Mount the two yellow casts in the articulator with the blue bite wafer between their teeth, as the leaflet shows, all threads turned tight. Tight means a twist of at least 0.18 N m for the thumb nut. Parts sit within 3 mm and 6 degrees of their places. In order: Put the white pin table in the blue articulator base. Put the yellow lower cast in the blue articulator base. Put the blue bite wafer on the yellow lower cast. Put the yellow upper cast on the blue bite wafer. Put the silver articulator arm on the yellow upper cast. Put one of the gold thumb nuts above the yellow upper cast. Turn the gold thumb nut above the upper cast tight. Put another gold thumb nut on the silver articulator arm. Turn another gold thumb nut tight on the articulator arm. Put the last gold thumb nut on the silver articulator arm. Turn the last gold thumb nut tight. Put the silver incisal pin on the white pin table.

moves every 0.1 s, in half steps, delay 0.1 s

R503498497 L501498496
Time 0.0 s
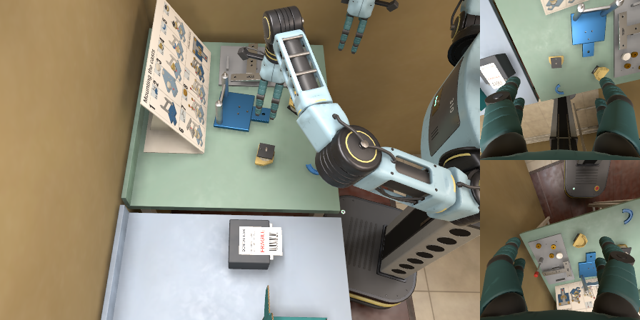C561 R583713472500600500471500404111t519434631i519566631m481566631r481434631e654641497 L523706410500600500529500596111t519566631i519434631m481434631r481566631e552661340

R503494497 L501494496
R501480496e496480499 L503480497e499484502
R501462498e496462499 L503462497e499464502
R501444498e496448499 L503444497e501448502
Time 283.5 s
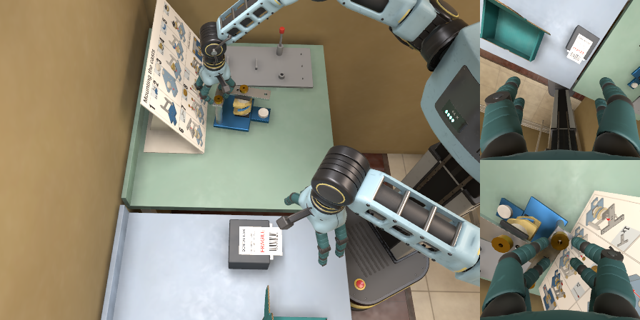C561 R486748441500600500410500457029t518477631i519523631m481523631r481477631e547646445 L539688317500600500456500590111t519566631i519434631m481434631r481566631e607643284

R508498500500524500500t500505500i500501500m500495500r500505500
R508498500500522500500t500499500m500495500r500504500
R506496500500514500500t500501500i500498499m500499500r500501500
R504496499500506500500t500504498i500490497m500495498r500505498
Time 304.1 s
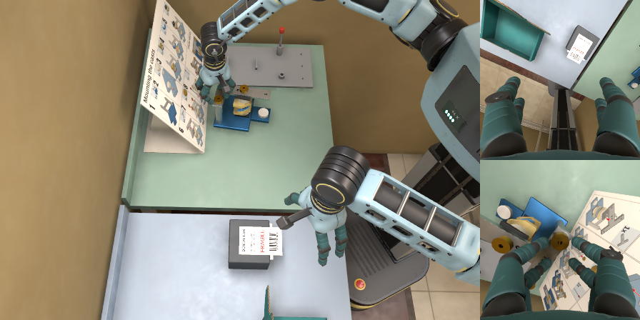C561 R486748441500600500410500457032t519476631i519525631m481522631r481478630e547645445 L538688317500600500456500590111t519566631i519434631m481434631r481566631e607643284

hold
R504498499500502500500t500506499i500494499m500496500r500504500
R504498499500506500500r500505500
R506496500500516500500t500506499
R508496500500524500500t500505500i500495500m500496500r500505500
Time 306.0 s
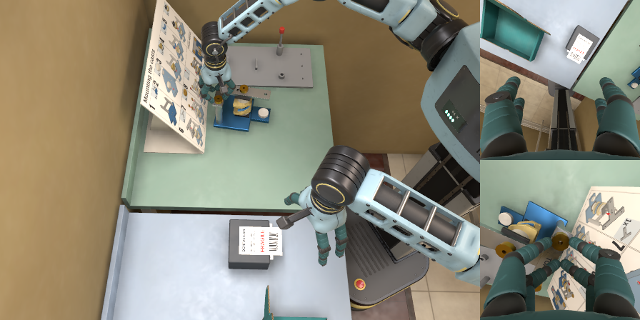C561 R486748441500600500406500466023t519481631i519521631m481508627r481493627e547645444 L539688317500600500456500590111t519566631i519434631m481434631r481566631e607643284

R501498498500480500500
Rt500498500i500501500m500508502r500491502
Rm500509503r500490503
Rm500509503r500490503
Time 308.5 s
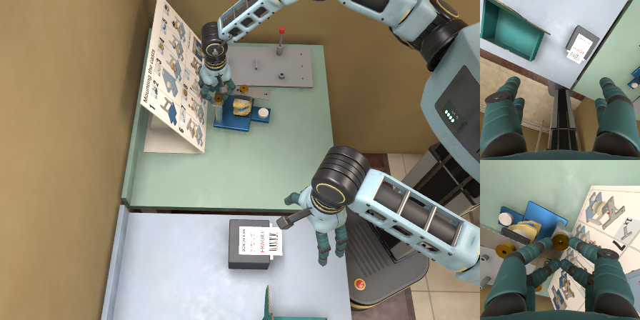C561 R486748441500600500406500467021t518482631i519520631m481507627r481493627e547645445 L539688317500600500456500590111t519566631i519434631m481434631r481566631e607643284

R501498498499480502500t500495500i500506500m500509502r500490502
R501498498499480502500t500494500m500512503r500488503
R502498499500486500500t500497500i500501500m500511503r500488503
Rm500509502r500491502
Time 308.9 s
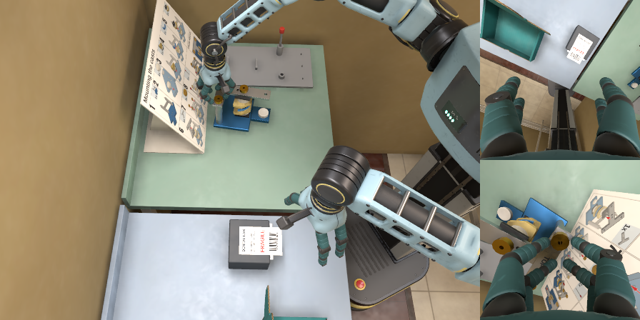C561 R486748441500600500410500457032t518476631i519525631m481516629r481484629e547646445 L539688317500600500456500590111t519566631i519434631m481434631r481566631e607643284

hold
hold
R504496499499502502500t500510500i500495500m500497501r500503501
R504496499499508502500i500495500m500497501r500503501
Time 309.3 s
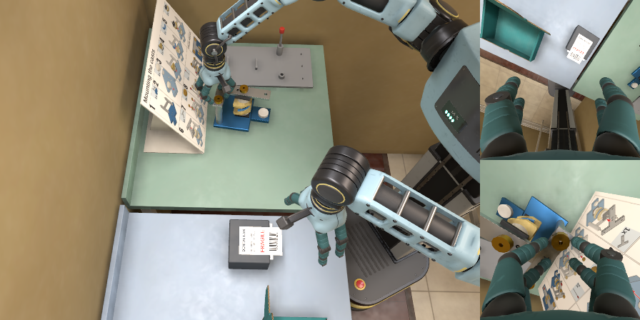C561 R486748441500600500411500455032t518476631i519524631m481522630r481478630e547646445 L538688317500600500456500590111t519566631i519434631m481434631r481566631e607643284

R506496500500516500500t500505500i500495500m500496501
R506498500500524500500t500499500m500495500r500505500
R506498500500522500500i500499500m500495500r500505500
R506498500500516500500t500506498i500493498m500494498r500506498
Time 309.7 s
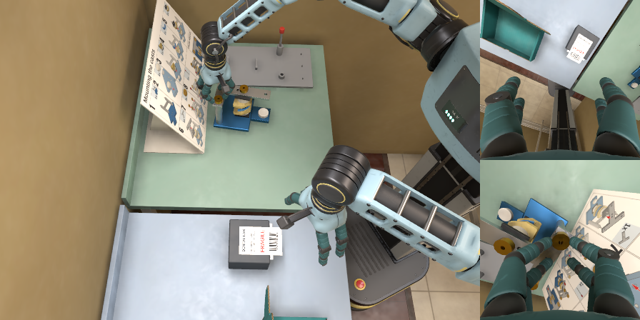C561 R486748441500600500407500463023t518481632i519521632m481519631r481481631e547645445 L539688317500600500456500590111t519566631i519434631m481434631r481566631e607643284

Rt500511497i500487495m500490496r500510496
Rt500513495i500482493m500487494r500513494
Rt500512496
Rt500512496i500482493m500493497
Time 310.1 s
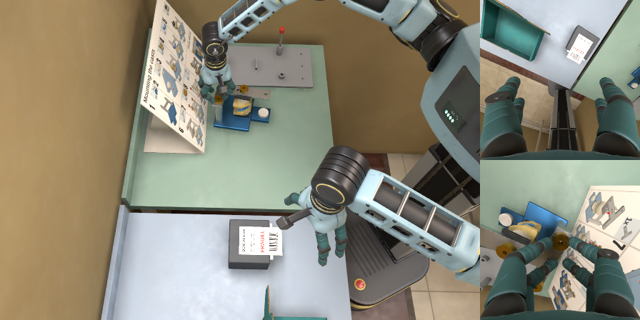C561 R486748441500600500405500469019t518483631i519519631m481507627r481493627e547645445 L539688317500600500456500590111t519566631i519434631m481434631r481566631e607643284

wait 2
R502496499500498500500t500506498i500491497m500498499r500502499
R502496499500494500500t500500499i500501500m500501500r500501500
R501498498500488500500t500498500i500502500m500502500r500498500
R501498498500484500500t500496500i500504500m500504500r500496500
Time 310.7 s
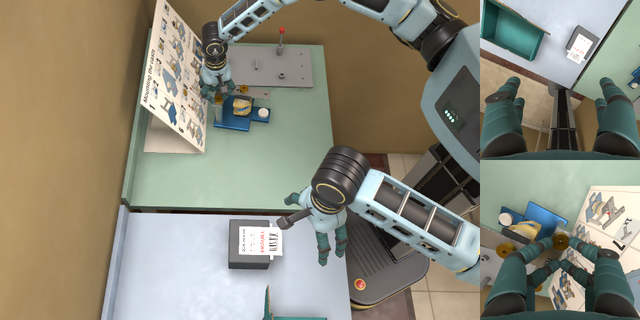C561 R486748441500600500406500467022t518482631i519520631m481507627r481493627e547645445 L539688317500600500456500590111t519566631i519434631m481434631r481566631e607643284

R501498498500482500500t500494500i500506500m500509502r500490502
R501498498500482500500t500494500i500504500m500512503r500488503
Rt500497500i500501500m500512503r500488503
Rm500509502
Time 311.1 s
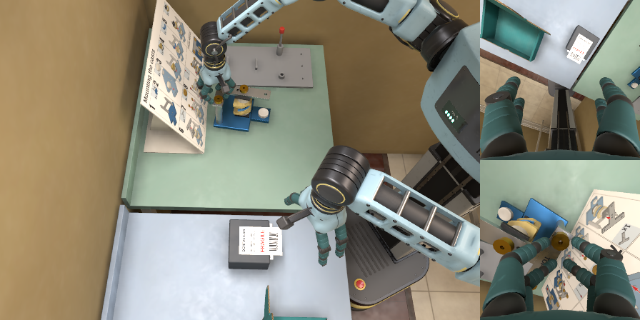C561 R486748441500600500410500457033t518476631i519525631m481516629r481484629e547646445 L539688317500600500456500590111t519566631i519434631m481434631r481566631e607643284

Rr500494502
Rm500503501
Rm500502501
hold
hold
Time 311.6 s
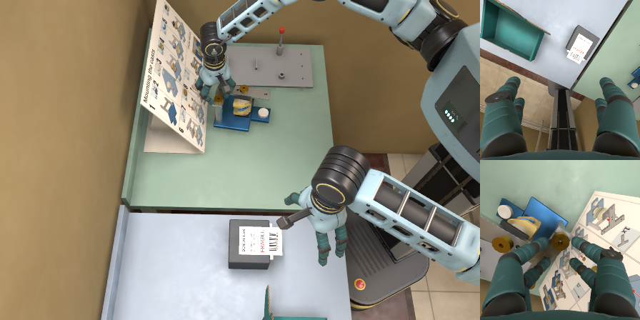C561 R486748441500600500410500456032t518476631i519524631m481524631r481477631e547646445 L539688317500600500456500590111t519566631i519434631m481434631r481566631e607643284

R504496499499502502500t500505500i500495500m500495500r500505500
R504496499499506502500
R506496500502516501500t500505500i500495500m500495500r500505500
R508498500502524501500t500505500i500495500m500495500r500505500
R508498500500522500500t500505500i500499500m500495500r500505500
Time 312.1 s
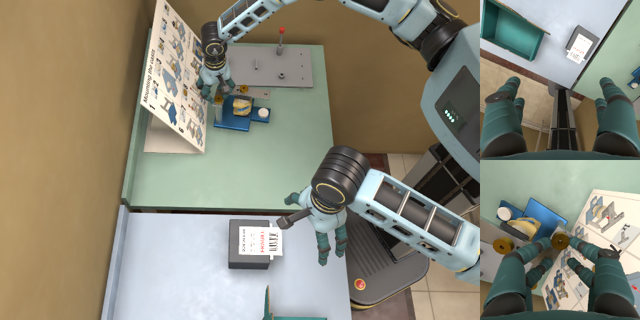C561 R486748441500600500407500463023t518481631i519520632m481518631r481482631e547645444 L539688317500600500456500590111t519566631i519434631m481434631r481566631e607643284

R506498500500514500500t500502499i500495498m500496499r500504499
Rt500505498i500488496m500492497r500509497
Rt500509496i500481493m500487494r500513494
Rr500512494
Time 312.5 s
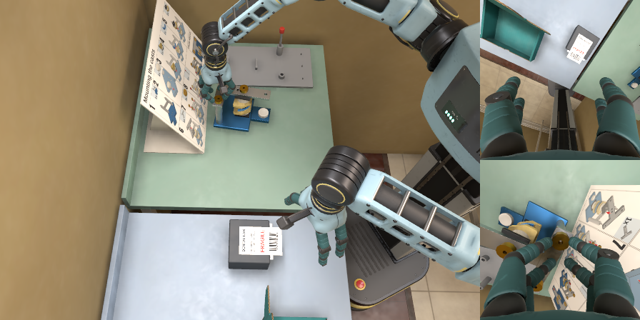C561 R486748442500600500405500469020t518482631i519519631m481511629r481490629e547645444 L538688317500600500456500590111t519566631i519434631m481434631r481566631e607643284

Rt500511496i500482493m500490496r500510496
Rm500494498r500506498
hold
Ri500482493
Rt500508497i500486495m500496498r500504498
R504496499500498500500t500503499i500495498m500499499r500501499
R502496499500496500500t500499500i500501500m500501500r500499500
R502496499500490500500t500497500i500503500m500503500r500497500
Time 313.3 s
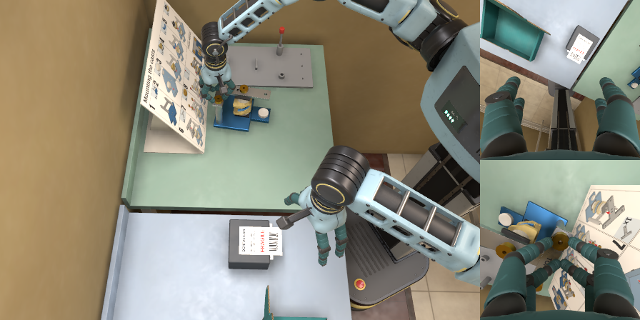C561 R486748442500600500405500469021t518482631i519519631m481507627r481494628e547645444 L538688317500600500456500590111t519566631i519434631m481434631r481566631e608643284

R501498498500484500500t500495500i500505500m500505500r500495500
R501498498500480500500t500493500i500506500m500512502r500488502
R501498498500480500500t500496500i500503500m500512503r500487503
Rt500499500m500511503r500489503
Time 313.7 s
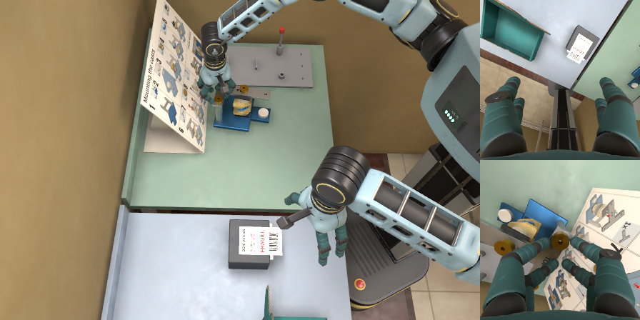C561 R486748441500600500408500460032t518476631i519524631m481514628r481487628e547645445 L539688317500600500456500590111t519566631i519434631m481434631r481566631e607643284

Ri500499500m500507502r500493502
Rr500496501
hold
Rm500502500r500498500
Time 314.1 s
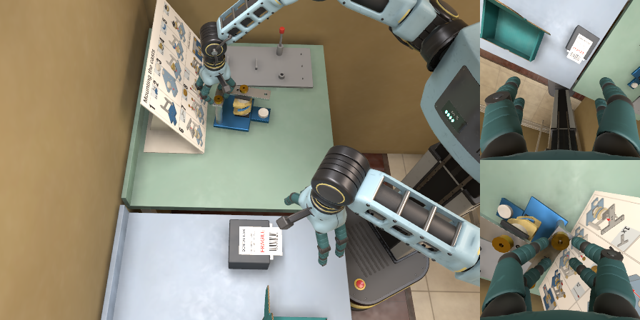C561 R486748441500600500410500456031t518476631i519524631m481523631r481477631e547646445 L539688317500600500456500590111t519566631i519434631m481434631r481566631e607643284

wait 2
R504498499500502500500t500504500i500495500m500496500r500505500
R504498499500506500500r500505500
R506498500500516500500t500504500i500495500
R508498500499524502500t500504500i500495500m500496500r500505500
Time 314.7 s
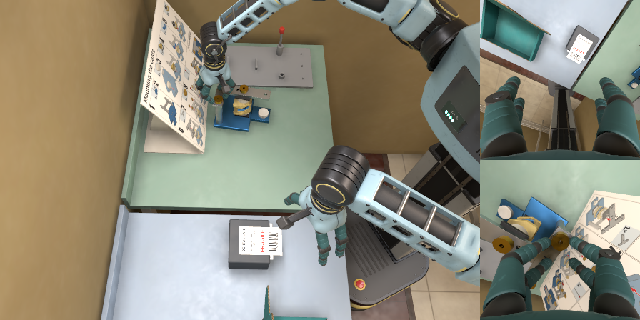C561 R486748441500600500409500458025t518480631i519521631m481521631r481480631e547646445 L539688317500600500456500590111t519566631i519434631m481434631r481566631e607643284

R508498500499522502500t500504500i500500499m500496500r500504500
R506498500500516500500t500499500m500496500r500504500
Rt500501500i500495499m500499500r500502500
Rt500504499i500488497m500493498r500507498
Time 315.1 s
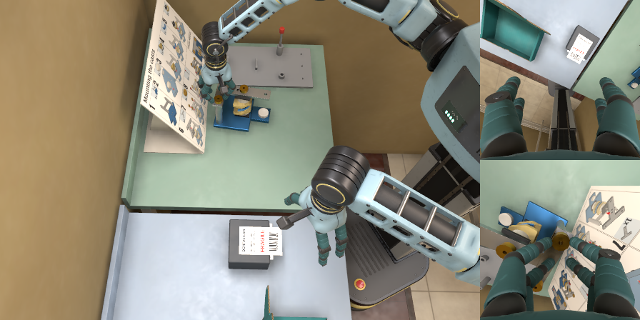C561 R486748441500600500405500469023t518481631i519521631m481517631r481484631e547645444 L539688317500600500456500590111t519566631i519434631m481434631r481566631e607643284

Rt500510497i500483495m500488495r500512495
Rt500511496i500482494m500486494r500514494
Rt500512496i500482493m500489495r500511495
hold
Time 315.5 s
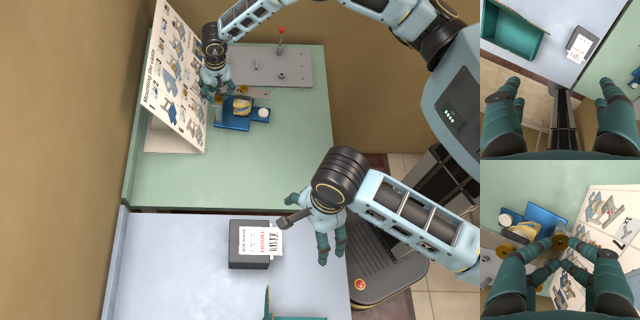C561 R486748441500600500405500470019t518483631i519518631m481507627r481495627e547645444 L538688317500600500456500590111t519566631i519434631m481434631r481566631e607643284

Rm500495498r500505498
Rt500508497i500486495m500496498r500504498
R504496499500498500500t500503500i500495499m500499500r500501500
R502496499500494500500t500499500i500501500m500501500r500499500
R502498499500488500500t500497500i500503500m500503500r500497500
R501498498499482502500t500495499i500505499m500505500r500495500
